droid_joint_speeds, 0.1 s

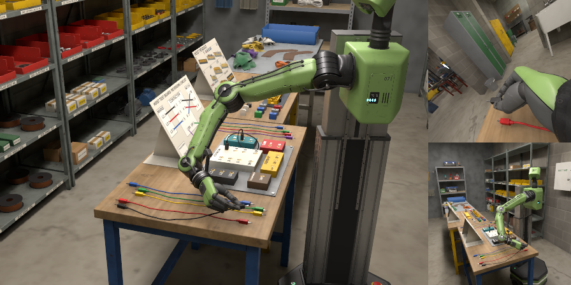R joints -39 69 67 62 126, 318 -460 875, 21 90 -39, 97 -23 -2, 1, tips 14 36 124, 16 59 126, 7 45 63, -10 42 56. Torso joints 707. Base. Camera 1677 -519 1676, -92 -1 -40, -2 100 1

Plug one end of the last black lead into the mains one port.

[-0.01, 0.00, 0.04, -0.03, -0.01, 1.00, 0.000, 0.000, 0.000, 0.000, 0.000, 0.000, 0.000, 0.000, 0.000, 0.000, 0.000, 0.000, 0.000, 0.000, 0.000, 0.00]
